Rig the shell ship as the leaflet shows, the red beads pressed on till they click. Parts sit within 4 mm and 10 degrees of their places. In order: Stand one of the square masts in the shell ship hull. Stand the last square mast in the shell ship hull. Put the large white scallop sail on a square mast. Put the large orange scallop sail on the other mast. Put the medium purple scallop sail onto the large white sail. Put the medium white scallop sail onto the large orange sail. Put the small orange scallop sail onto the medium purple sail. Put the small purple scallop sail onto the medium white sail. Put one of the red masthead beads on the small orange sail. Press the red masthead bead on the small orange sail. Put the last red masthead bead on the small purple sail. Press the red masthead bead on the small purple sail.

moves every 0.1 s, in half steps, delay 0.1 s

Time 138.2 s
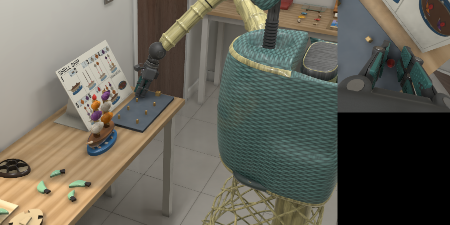C531 R469776767464593493481500598023e578642789

hold
R500498500
R500480500502504501500
R500458497502510501500
R497434485500520500500
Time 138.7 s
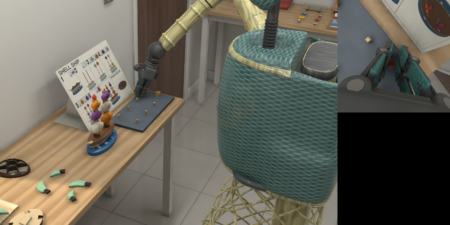C531 R469773767463593494483500599016e579639788

R490422471500526500500e494428467
R482418452500530500500e475416454
R478424435498530499500e463418447
R474432424498530499500e454424442
R472440418500526500500e450434441
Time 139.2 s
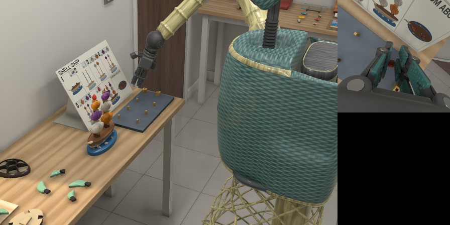C531 R465751754463593504512500599016e573618775

R471446415500524500500
R470450414498522499500
R470450414500520500500
R470450414500520500500
R471450412500520500500
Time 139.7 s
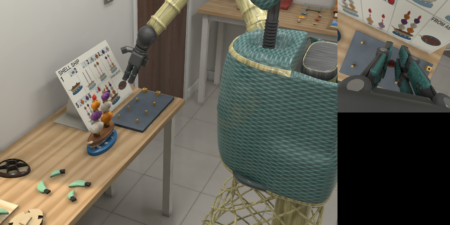C531 R458739733464593512530500595016e559603758

R468450409498518499500
R467450411498518499500
R469452415500518500500
R471452415500516500500
R470452414499516502500
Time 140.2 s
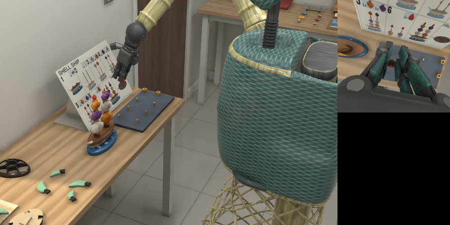C531 R449725709467593518547499588016e548593740

R468452412499518502500
R468456412500518500500
R471462412500520500500
R474470415500522500500
R478488425500518500500
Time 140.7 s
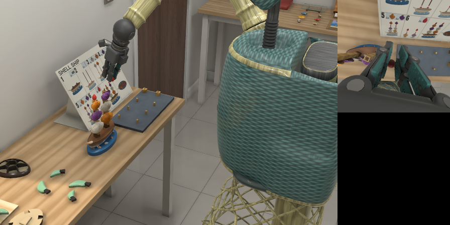C531 R441713683471593524564500577016e539586719

R485504439500514500500e465494438
R493520461499510502500e473500454
R501526480497508500500e480504474
R504518493e489504488
R501504498500502500500e497500497
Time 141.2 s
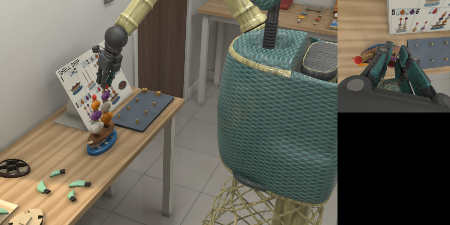C531 R439717673474593526571500571016e532586709

hold
hold
R494500511
R489498520
R488498521
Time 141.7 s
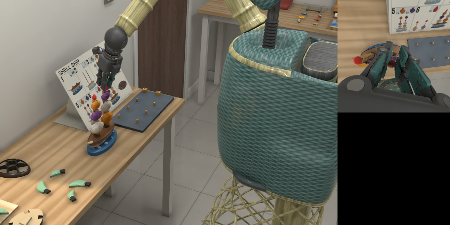C531 R439717674474593527571500571016e532587710

R488498518
R492502509
R497506503
R500506500
hold
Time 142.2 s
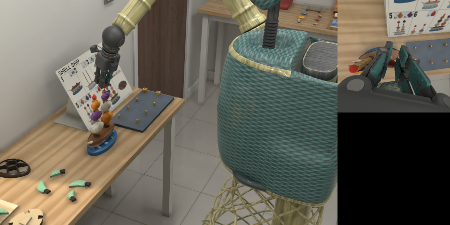C531 R436718678474593527571500571016e531588711

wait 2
R500500500
R500502500500498500500
R500504500
R500504500
R498506499
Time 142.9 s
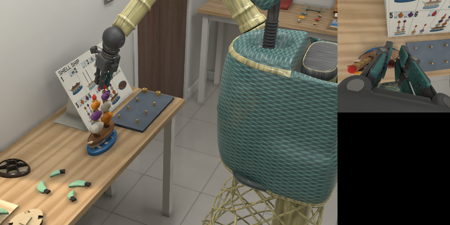C531 R436718678473593526570500571016e531588712

R498506499
R500504500
R503504500
hold
R500500500
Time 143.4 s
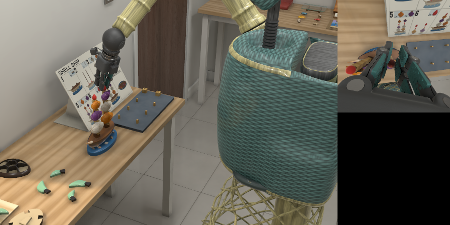C531 R437720678473593526570500571016e530589711

hold
hold
R499502502
R499502502500500500510
hold
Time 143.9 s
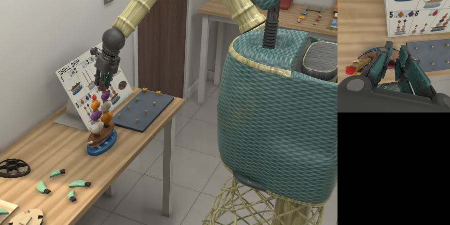C531 R436720678473593526570500571021e530589711

R500500500
hold
R503498497
R514490486
R523482475
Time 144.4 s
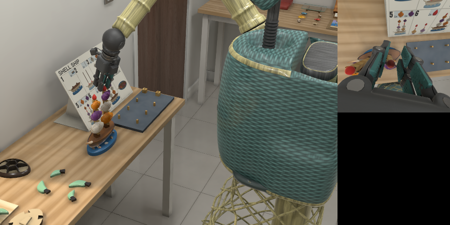C531 R437719677473593526570500571026e531588711

R518484481
hold
hold
R500500500498500499474
R501498498
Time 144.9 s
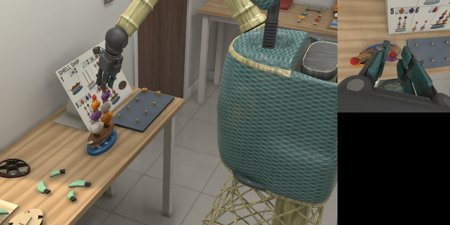C531 R440717675474593526570500571023e532586710

hold
hold
R500502500
R500506500
R501510498
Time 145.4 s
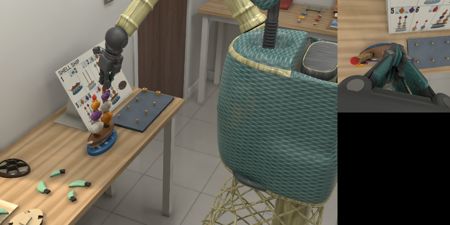C531 R440718675474593526570500571000e532587711

R500514500
R500516500
R499522502
R497530503
R497536503
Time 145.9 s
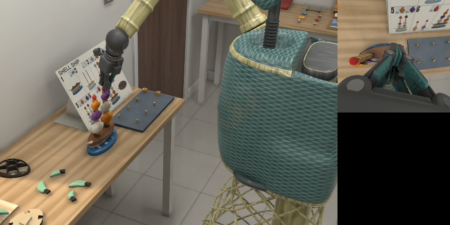C531 R439719674472592526570501571000e531587709

R499540502
R499544504
R498546506
hold
hold
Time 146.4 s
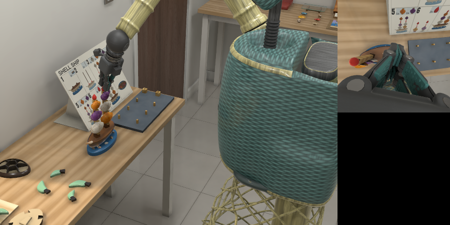C531 R439719674471592527570501571000e531587708

R501536506
R502528504
R500516503
R500506503498500496520
R499494502
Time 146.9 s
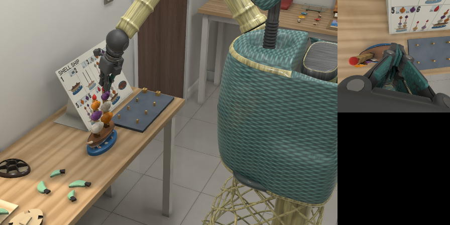C531 R440719674473593526570501571000e531587710

R500482500
R504466495
R512450489501500498534
R521432481
R528420472500500500500
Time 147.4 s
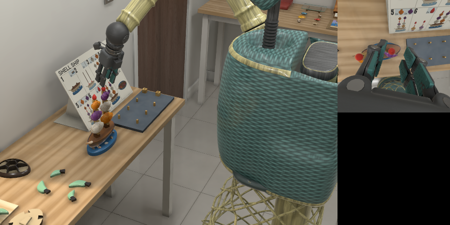C531 R442708672474593526570500571060e538583711

R536432462
R541454456
R536482462e523478475
R527502470
R513506484
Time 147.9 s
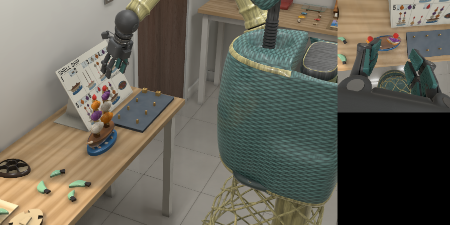C531 R452698663473593526570500571060e547576707

hold
R502502501
hold
hold
hold
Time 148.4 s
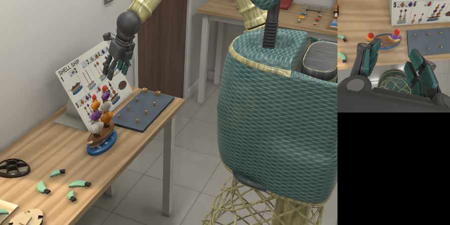C531 R452698662474593526570500571060e547576707

R498500499
hold
R498502499
hold
R500500500
hold
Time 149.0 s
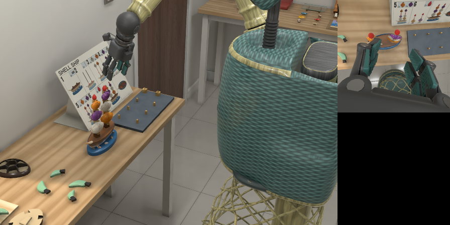C531 R452699662474593526570500571060e546576707

hold
hold
hold
hold
hold
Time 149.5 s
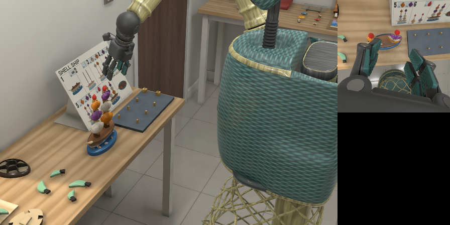C531 R452698662474593526570500571060e546576707

hold
hold
hold
hold
hold
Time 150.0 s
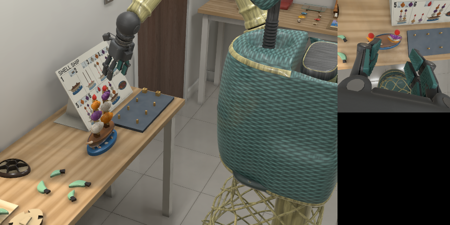C531 R452698662474593526570500571060e546576707

done
